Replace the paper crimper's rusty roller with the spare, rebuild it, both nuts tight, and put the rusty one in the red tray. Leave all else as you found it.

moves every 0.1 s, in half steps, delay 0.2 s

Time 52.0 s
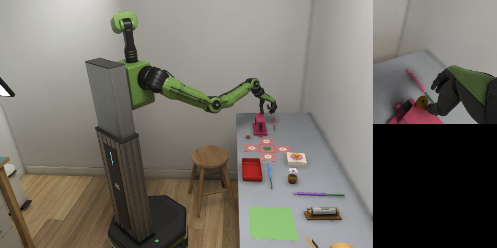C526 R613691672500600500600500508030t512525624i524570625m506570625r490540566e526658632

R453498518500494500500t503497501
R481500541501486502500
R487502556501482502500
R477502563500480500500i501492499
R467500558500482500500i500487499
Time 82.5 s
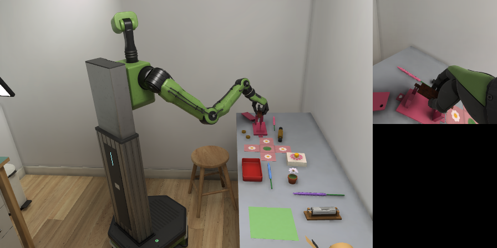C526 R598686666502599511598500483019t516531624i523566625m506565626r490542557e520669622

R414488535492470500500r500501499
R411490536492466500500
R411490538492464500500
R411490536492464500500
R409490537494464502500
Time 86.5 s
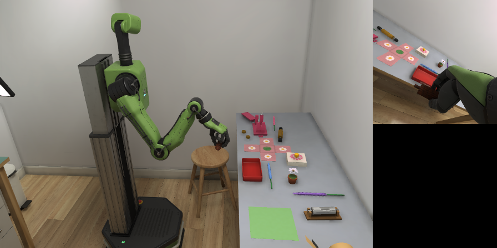C526 R525679557500600500594500466019t514531624i523565625m506565626r490543556e455686568

B496500454
B497500462
B498500472
B499500481
R502500501 B499500490
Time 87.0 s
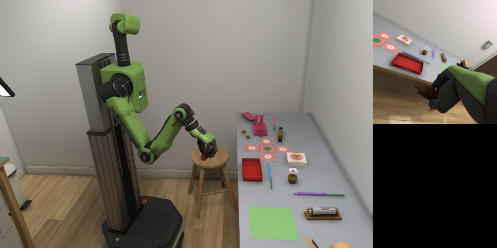C526 R511679540500600500588500452019t514531624i523565625m506565626r490543556e443686561

hold
R501498502
hold
hold
R504500501
R525508507502496499500
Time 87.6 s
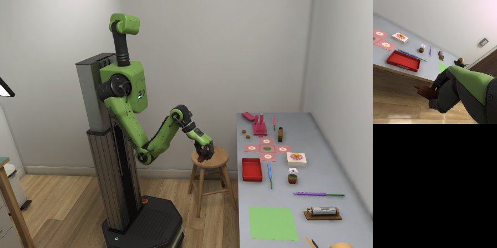C526 R509679538500600500587500450019t514531624i523565625m506565626r490543556e442686561

R553516516505492496500t503531486
R579526523507488496500
R598532528509486495500
R605534530509486495500
R605534532507488494500
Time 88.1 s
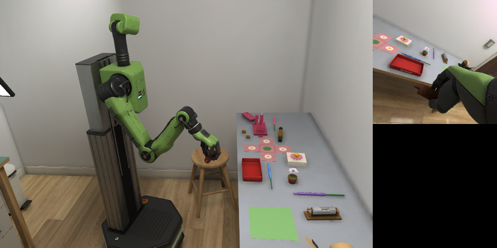C526 R521683542501600505590501456019t514531624i523565625m506565626r490543556e449684567

R605534532507488494500
R607534531505488496500
R607534531505490496500
R603534531503490497500
R589528526501492498500
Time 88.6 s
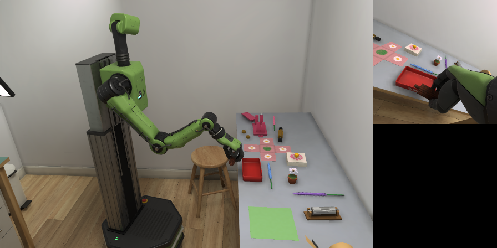C526 R549693550503599511594501466019t514531624i523565625m506565626r490543556e463675572

R571520523501494498500
R541510513
hold
hold
R498498499499500498500t504531487i498484494
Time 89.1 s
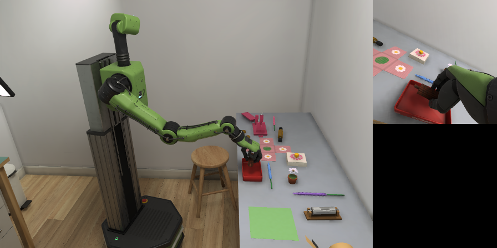C526 R566699556503599513596501471019t514531624i524565625m506565626r490543556e472665572

R500500500
hold
hold
hold
hold
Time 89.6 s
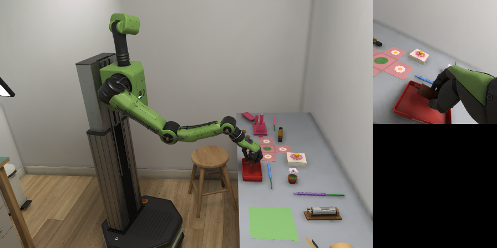C526 R566699556504599513596500471019t515531624i523565625m506565626r490543556e471666572

R498514501
R496532501
R494546502
R496544501
R496544501
R496540501
R496524501
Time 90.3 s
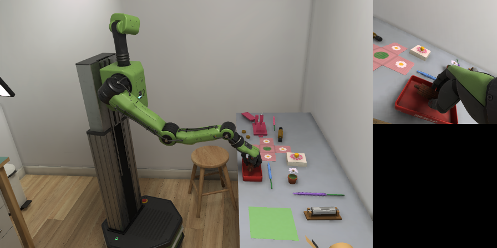C526 R566708556504599513596500471019t515531624i523565625m506565626r490543556e469668573

hold
hold
R500500500500500500500t503524491i498488496m500486494
R500500500t501509498i499496499m500495498
Rt500499500i500501500m500501500
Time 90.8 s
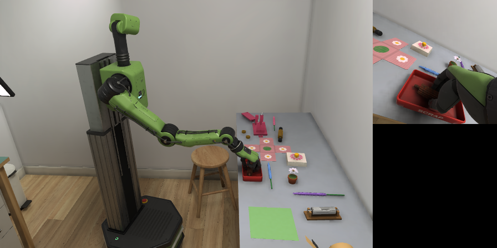C526 R565712556504599513596500471019t515531624i523565625m506565626r490543556e469669573

Rt500498500i500502500m499502500
Rt500498500i500503500m500503500
Rt500497500i500503500m500503500
Rm500503500
Rt500497500i501500500
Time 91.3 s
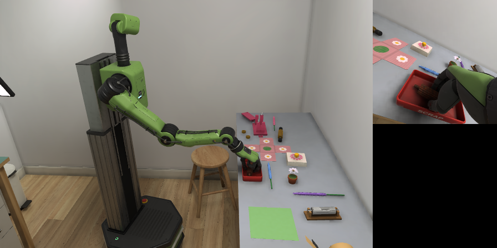C526 R565712556504599513596500471025t515528624i523568625m506568626r490543556e469669573

Ri500498500
Rt500497500
Ri500498500
hold
R500496500
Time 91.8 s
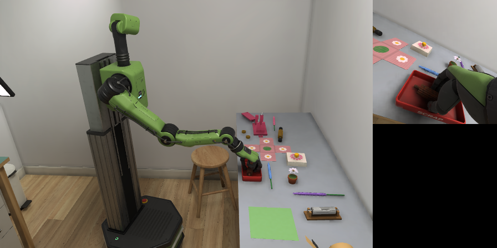C526 R565712556504599513596500471029t515525624i523568625m506570626r490543556e469669573

R500472500t499498500
R499448498502502499500
R492434488502506499500t500499500i500501500r500498504
R482438474504512501500t501501500i500502500r500499505
R468456455505520503500m501499499r500499505
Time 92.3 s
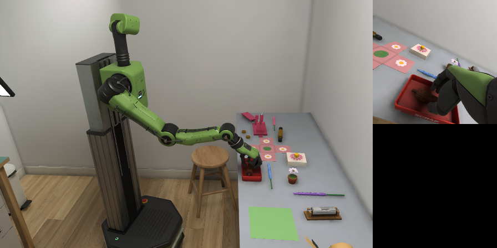C526 R565704555504599514595500470030t514523624i524567625m506570626r490542557e469668573

R459476439507528504500r500499506
R453486430507532504500r500499505
R452486428507534504500
R452488428507534504500r500500502
R452488428506534505500
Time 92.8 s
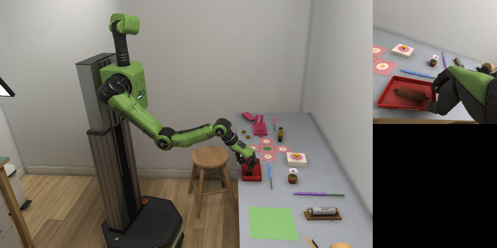C526 R554696540506598519585505448030t515524624i524569625m507569625r490541565e464671565

R452488427506534505500
R452488428506534505500
R450486429506536505500
R450486429506536505500
R450486429504536505500
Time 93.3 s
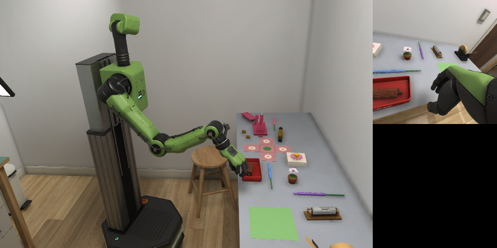C526 R542693522508597522565511425030t515524624i524569625m507569625r490541566e458673554

R452486428504536505500
R452486428504538505500
R452488428504538505500
R450488429504538505500
R450486429506540507500
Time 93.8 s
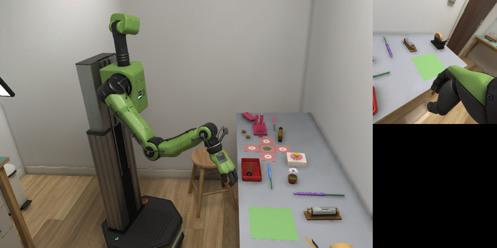C526 R530690504512597522536517408030t515524624i524569625m507569625r490541566e453670543

R450486429506540507500
R450486429506540507500
R450488429506540507500
R451486431506538507500
R456488440506534507500
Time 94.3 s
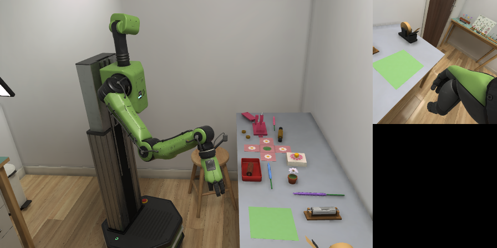C526 R518686486515596523500523403030t515524624i524569625m507569625r490541566e451664532

R466490454504526505500
R480494475503514503500
R491498492
hold
hold
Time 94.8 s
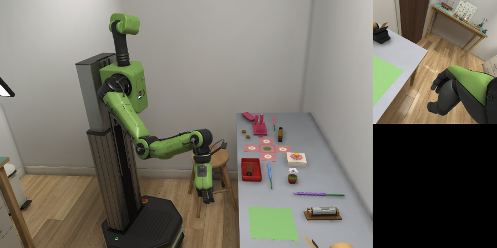C526 R511684476515596523481526405030t515524624i524569625m507569625r490541566e450658527

hold
B506500501
R500500500 B515500504
B527500508
R506504498500500500500 B538500513
B549501516
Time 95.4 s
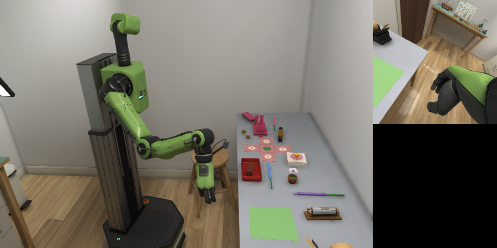C526 R517684475515596523482526405030t515524624i524569625m507569625r490541566e456658525

B557501518
B563501519
R502502499 B567501519
B570502522
R502502501 B570502521
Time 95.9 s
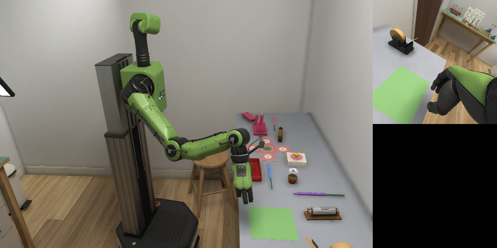C526 R555684473514596524488526404030t515524624i524569625m507569625r490541566e490658519

B569501520
B565501518
B561501518
B554501517
R498498501 B546501513
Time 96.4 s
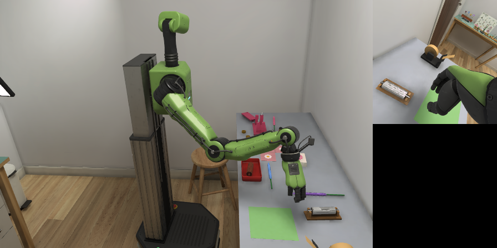C526 R599685473512596525495526404030t515524624i524569625m507569625r490541566e531658514

B535501511
B524500506
B512500502
hold
hold
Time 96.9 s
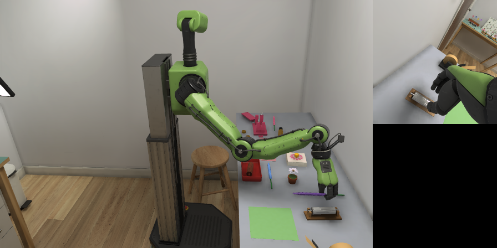C526 R620685474511596525498526403030t515524624i524569625m507569625r490541566e550658513

hold
hold
R502506499t500498500i500502500m500502500
R502528499t500492500i500509500m500509500
R501552502
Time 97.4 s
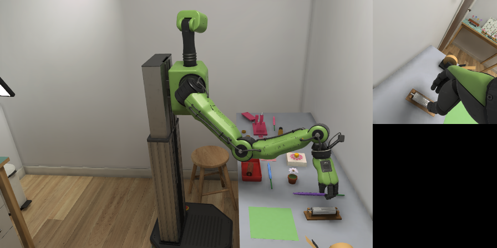C526 R619685474511596525498526403030t515524624i524569625m507570625r490541566e550658513

R501566504
R503564503499500498500
R502542501
hold
hold
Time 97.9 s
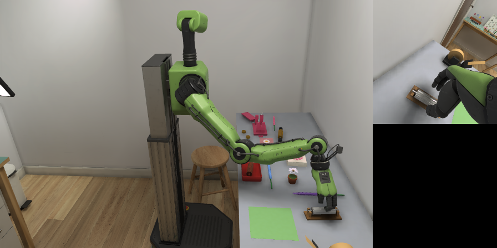C526 R620699474512596525498526403046t515517624i524578625m507578625r490541566e548663515

hold
hold
R499522502
R499544504
R497556505499500498500
R499550502
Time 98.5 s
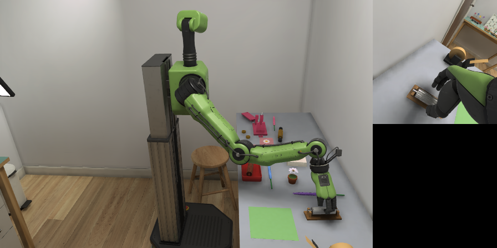C526 R620703475512596525498526403047t515516624i524578625m507578625r490541566e547665516

R499534502
hold
hold
hold
Rt500505500i500495500m500495500
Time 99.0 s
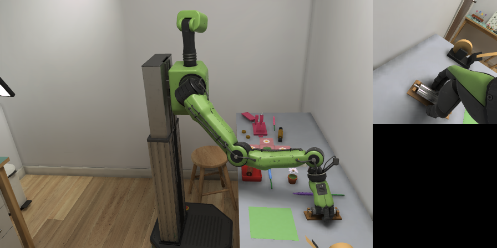C526 R620710475513596525499526403047t515516624i524578625m507578625r490541566e545667517

hold
Rm500495500
Rt500503500i500496500m500495500
Rt500503500i500496500m500495500
Rm500495500
Rt500503500i500496500m500495500
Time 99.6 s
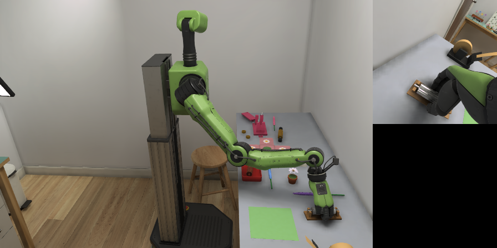C526 R620710475513596525499526403033t515522624i524571625m507570625r490541566e545667517

Rt500503500i500496500m500495500
Rt500503500m500495500
Rt500503500i500496500m500495500
Rt500504500m500501500
Rt500499500i500496500
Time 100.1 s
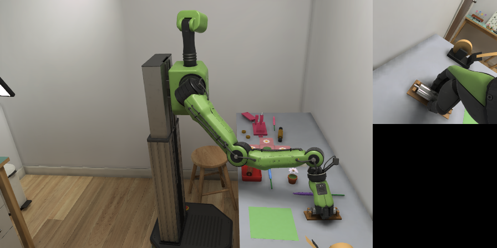C526 R620710475513596525499526403023t515526624i524565625m507563626r490541566e545667517

Rt500505499i500499500m500496499
Rt501518495i499492498m499489497r500500498
Rt503531489i498486495m499484493r500500497
Rt504534486i497484494m499483492
R500494500t504534486i497483494m499482492r500500497
R500482500r500500497
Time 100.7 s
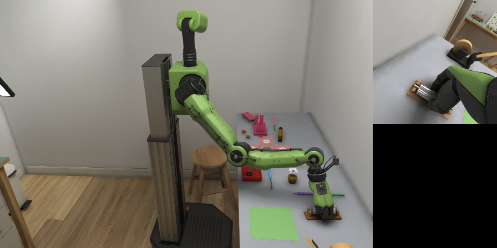C526 R620710475513596525499526403020t515528624i524563625m506562625r490541564e545667517

R500468500
R502458499t503533486m499482491r500500497
R500448500501500502500
R500442500
R500432500r500501497
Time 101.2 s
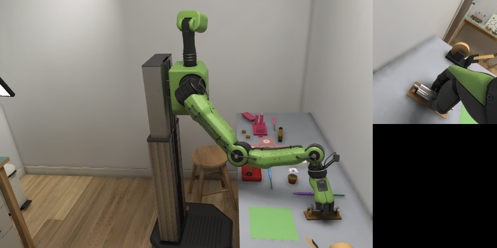C526 R620704475513596525499525403019t516528624i523563625m507562626r490541560e546665516

R500416500
R501410502
R501420502r500501499
R500446500
R500474500
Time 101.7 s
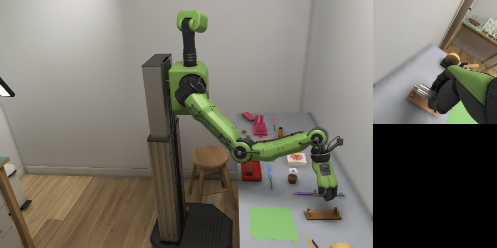C526 R620684475512596525498525403019t515528624i523563625m508562626r490542556e550659513

hold
hold
R500498500
hold
B498500500
B491500500
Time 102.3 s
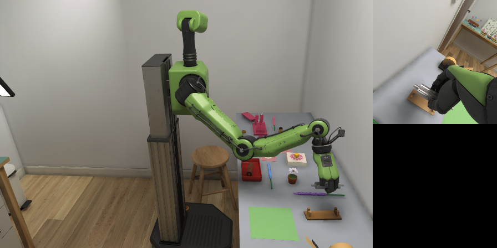C526 R620679475512596525498526403019t515528624i523563625m508562626r490542556e551657513

B481500500
B470500500
R492494502499500498500 B460500499
B451500499
B444500500
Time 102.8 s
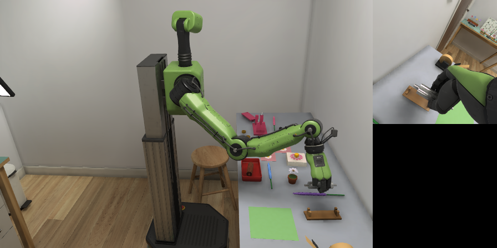C526 R609680477512596525498526403019t516528624i523563625m508562626r490542556e540657515

B438500500
B433500500
B430500500
B428500500
B428500500
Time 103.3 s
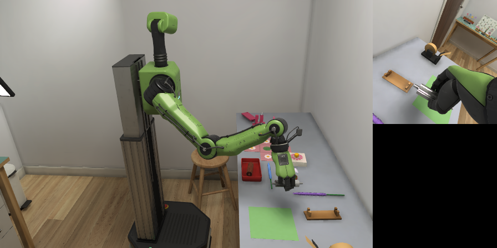C526 R577680483512596525498525403019t515528624i523563625m508562626r490542556e508657521

B430500500
B433500500
B438500500
Ri498484494m498481491r499501500 B443500500
B451500500
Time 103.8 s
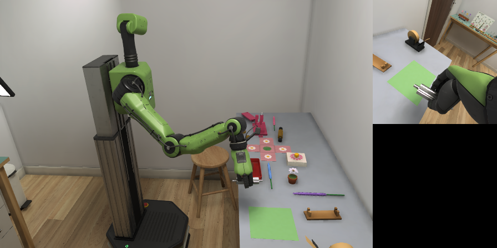C526 R542679489512596525498525403019t515528624i523563625m508562626r490542556e473657527

B459500500
B469500500
B479500500
B490500500
Rm496480490 B498500503
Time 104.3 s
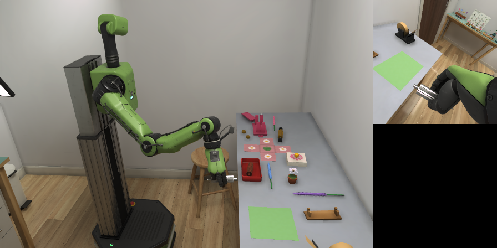C526 R522679493513596525498525403019t515528624i524563625m509562626r489543556e454657531

B503500511
B505500522
R501498504m503484492 B507500533
R501498504 B508500543
B510501552
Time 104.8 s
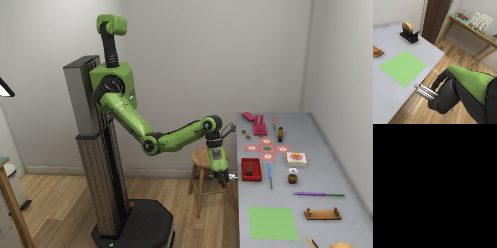C526 R530680500511596526504526403019t516528624i523563625m501561625r489543556e460657534

R502498501 B512501561
Rm502483491 B513501567
B514501572
R499498502 B515501578
Rt502533487 B516501581
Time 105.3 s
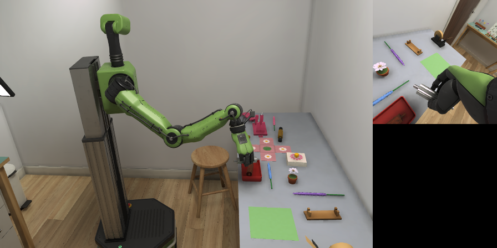C526 R560680534505596528525526407019t516528624i524563625m506562626r489543556e484657551

B517501584
B517502585
B517502585
B516501582
B516501578
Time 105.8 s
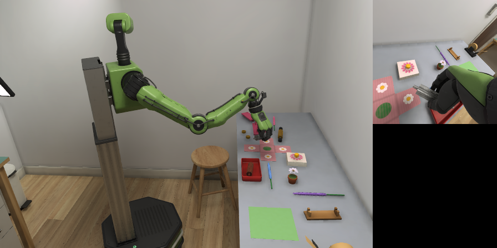C526 R588680588497596528551526418019t516528624i524563625m506562626r489543556e510657582

B515501574
B513501569
B512501562
B511501554
B509501545
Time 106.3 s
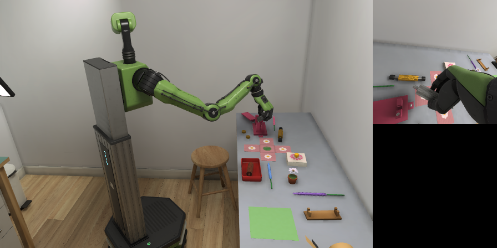C526 R598680640489596526571526434019t516528624i524563625m506562626r489543556e524657614

R499498498 B507501535
B505501525
B503501515
R501498498
hold
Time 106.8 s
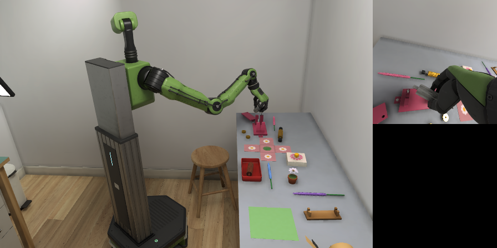C526 R598680664487596525578526443019t516528624i524563625m506562626r489543556e527657629

hold
hold
hold
R501500502499492496500 B500500500
R501504502497482490500
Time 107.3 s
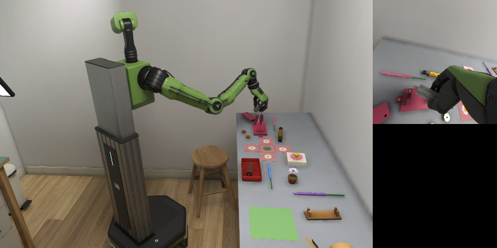C526 R598680664487596525578526443019t516528624i524563625m506562626r489543556e527657629

R502508501494474485500t501533486m499482490
R503510503493468483500
R504508507493468483500
R504510507493468483500
R504510507491468482500
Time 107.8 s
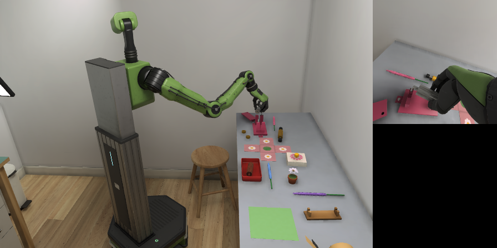C526 R599682664493598518591513461019t514528624i524563625m506562625r489543556e524663626

R504512505491470482500
R502514506493474483500
R502522506494478487500
R501534504496486493500
R501542502
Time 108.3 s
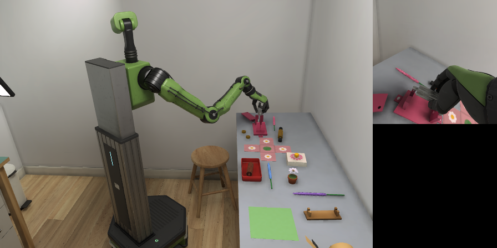C526 R601686665505599510599497485019t514528624i524563625m506562625r489543556e520668621

R498532501500498500500
hold
hold
hold
hold
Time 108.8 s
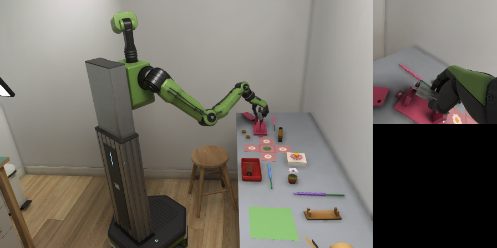C526 R601692665505599509599496488019t514528624i524562625m506562625r489543556e519671620

Rt504533487m499481490
hold
R501498502
hold
hold
hold
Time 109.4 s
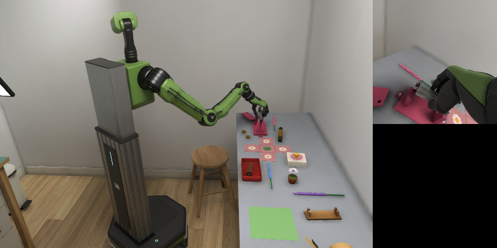C526 R601692665505599509599496488019t515528624i524563625m506562625r489543556e519670620

R500500500505504496500
R499504498509508495500
R499512496509508495500
R501518498
R500526500504502499500
R501530502
